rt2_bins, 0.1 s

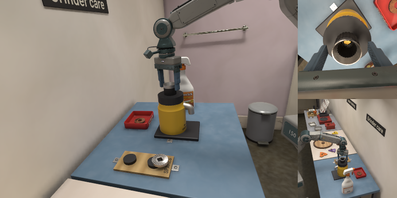R 598 -201 1103, 0 0 -100, 66 -75 -1, 79. Base. Camera 633 490 1320, 8 -93 -36, -99 -4 -12

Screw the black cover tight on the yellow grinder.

0 127 128 138 127 126 128 73 128 128 128
